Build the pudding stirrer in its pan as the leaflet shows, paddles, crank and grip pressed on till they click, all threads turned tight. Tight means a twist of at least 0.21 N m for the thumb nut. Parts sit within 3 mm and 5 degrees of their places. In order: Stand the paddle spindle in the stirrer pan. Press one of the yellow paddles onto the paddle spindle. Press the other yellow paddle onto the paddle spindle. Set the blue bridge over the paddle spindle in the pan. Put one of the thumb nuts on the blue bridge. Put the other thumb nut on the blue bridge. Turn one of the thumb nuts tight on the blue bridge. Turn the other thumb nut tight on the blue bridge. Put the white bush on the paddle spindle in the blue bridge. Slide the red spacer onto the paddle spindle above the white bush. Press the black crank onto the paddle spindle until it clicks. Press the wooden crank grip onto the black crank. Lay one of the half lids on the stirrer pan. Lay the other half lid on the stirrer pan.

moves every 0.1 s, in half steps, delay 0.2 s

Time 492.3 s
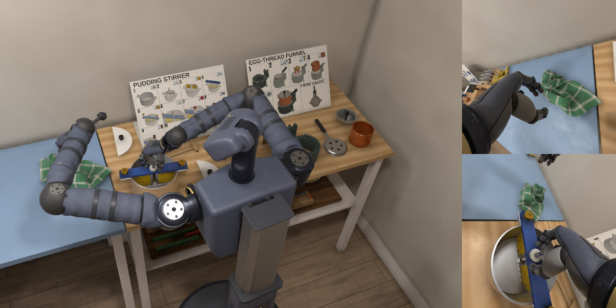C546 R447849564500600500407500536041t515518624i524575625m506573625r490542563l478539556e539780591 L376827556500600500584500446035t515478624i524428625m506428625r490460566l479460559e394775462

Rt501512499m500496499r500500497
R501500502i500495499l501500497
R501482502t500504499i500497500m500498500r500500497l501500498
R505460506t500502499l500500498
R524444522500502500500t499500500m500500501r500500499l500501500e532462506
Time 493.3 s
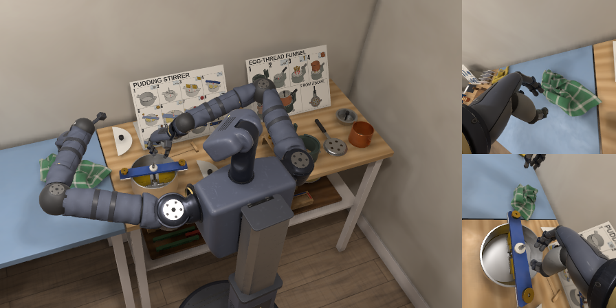C546 R458838573500600501408500538031t515524624i523570625m506570625r490540564l478540557e556773596 L376827556500600500584500446035t515478624i524428625m506428625r490460566l479460559e394775462

R578530569500504500500r500500501e590518513
R578528569500506500500l501500501e588520507
R577528570e586518501
R577528570500504500500l500499501e582520496
R577528570500506500500e581518492
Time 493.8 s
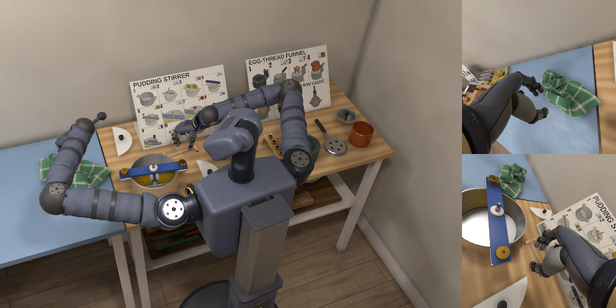C546 R480845593500600500410500543034t515522624i523571625m506571625r490540566l479540559e581778599 L376827556500600500584500446035t515478624i524428625m506428625r490460566l479460559e394775462

R577528570e573516488
R577526570500504500500e571514485
R578526569500506500500e564514482
R578528569500506500500
R577528570500504500500
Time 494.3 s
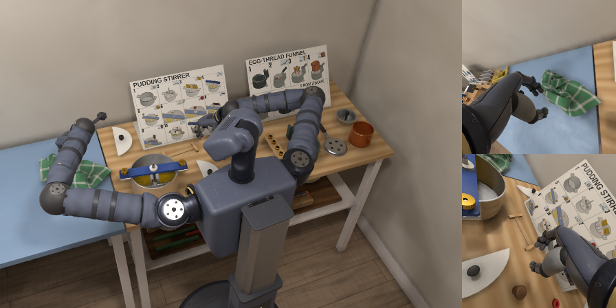C546 R501853613500600500411500546034t515522624i523571625m506571625r490540566l478539560e602782595 L376827557500600500584500446035t515478624i524428625m506428625r490460566l479460559e394775462

R577526570500504500500
R577526570500506500500
R574526567e529510486
R567526560502504499500
R547528543
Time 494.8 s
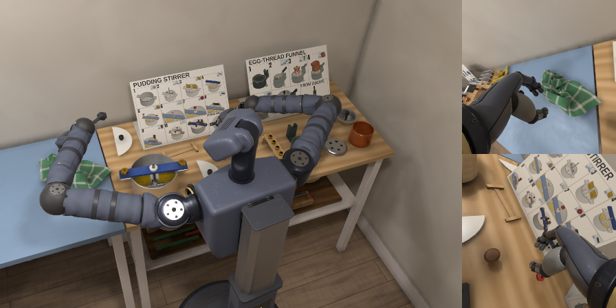C546 R523860632499600499414500551034t515522624i523571625m506571625r490540566l478539560e615787590 L376827557500600500584500446035t515478624i524428625m506428625r490460566l479460559e394775462

R525530524
R510518510
hold
hold
hold
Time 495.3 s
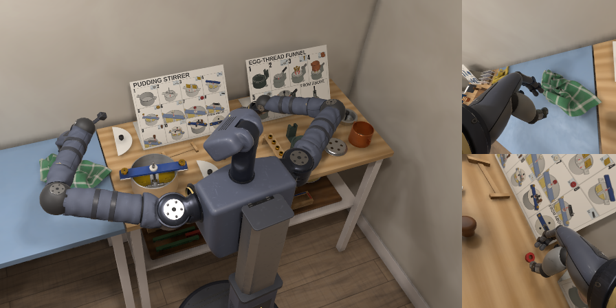C546 R532867640500600500414500552034t515522624i523571625m506571625r490540566l478539560e616790589 L376827557500600500584500446035t515478624i524428625m506428625r490460566l479460559e394775462

hold
R501516502
R501532502
R500536500
R500530500
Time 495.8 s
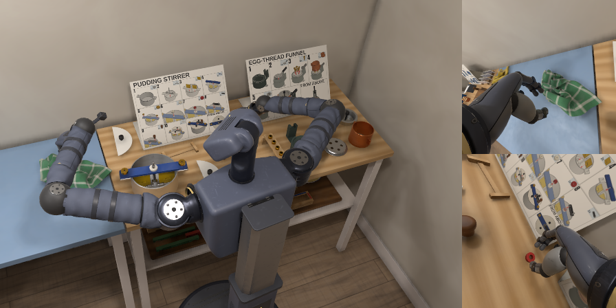C546 R532869640500600500414500552034t515522624i523571625m506571625r490540566l478539560e616791590 L376827556500600500584500446035t515478624i524428625m506428625r490460566l479460559e394775462

R500518500500502500500
R502506499
hold
Rt500504500i500497500m500497500
Rt500505500m500496500
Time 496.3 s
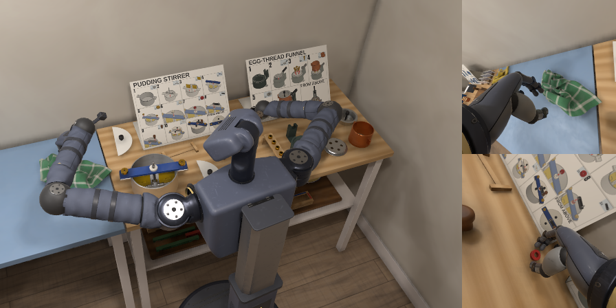C546 R532874640500600500415500552033t515523624i523571625m506571625r490540566l478539560e615793590 L376827556500600500584500446035t515478624i524428625m506428625r490460566l479460559e394775462

Ri500496500m500496500
Rt500506500i500496501m500496501
Rt500505500m500496501
Rt500506500i500495500m500495500
Rt500506500i500493500m500494500
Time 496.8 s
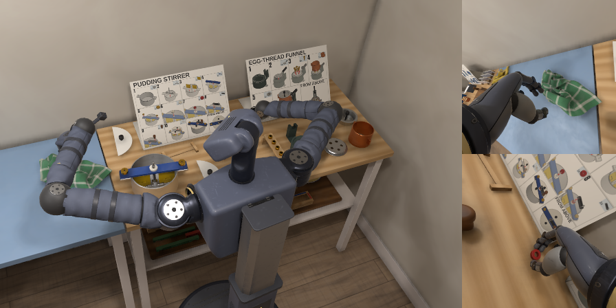C546 R532874640500600500415500552024t515527625i523566626m506565626r490540566l478539560e615793590 L376827556500600500584500446035t515478624i524428625m506428625r490460566l479460559e394775462

Rt500501499m500497499
Rt501506498i500498499r500500499l501500499
Rt501511497i499497498m500497498r500500497l501501498
Rt501514497i499496498m500496498l501501497
Rt501512497r500500497
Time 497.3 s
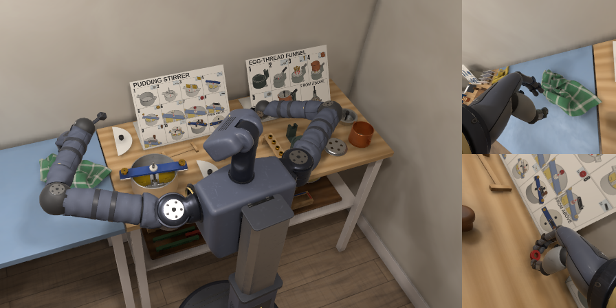C546 R532874640500600500415500552019t515528624i524563626m506563625r490540565l479539559e615793590 L376827556500600500584500446035t515478624i524428625m506428625r490460566l479460559e394775462

Ri499494498r500500497l501500498
Rr500500497l501500498
hold
R500500500r500500497l500500498
R495482496500498500500
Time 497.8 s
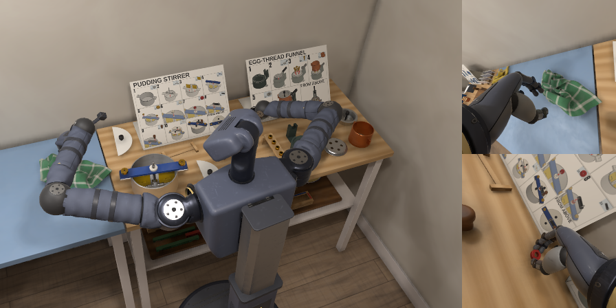C546 R532874640500600500415500552018t515530624i524563625m506563625r490540561l479540555e615793590 L376827556500600500584500446035t515478624i524428625m506428625r490460566l479460559e394775462

R487464490r500501497l500500498
R467456469500496500500e494476502 Le500500500
R445456449500494500500r500501498l500501498e482470509
R429460438500492500500
R426466433500490500500
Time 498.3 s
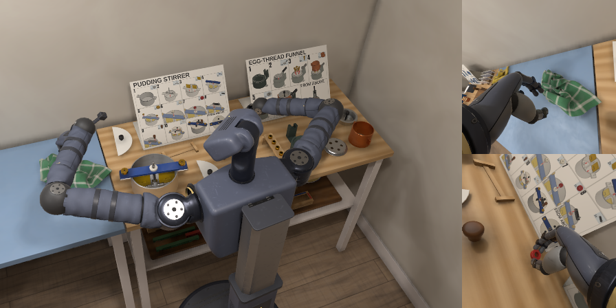C546 R525865634500600500413500550018t515530624i524563625m506563625r490541558l479540553e614788591 L376827557500600500584500446035t515478624i524428625m506428625r490460566l479460559e394775462

R424468432498490501500r499501499l500501499
R426470430497492500500
R423468430500492500500e449478518
R423468430500490500500r500502499
R424468432500490500500
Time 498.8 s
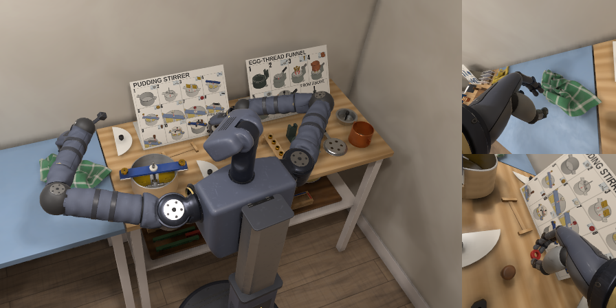C546 R504856615500600500409500542018t515530624i524563625m506563625r490542556l478541551e602784596 L376827557500600500584500446035t515478624i524428625m506428625r490460566l479460559e394775462

R424468432500492500500
R424468432500492500500e428478511
R424468432500490500500e423476507
R424468432500490500500e424482504
R426468430498492501500e420484500
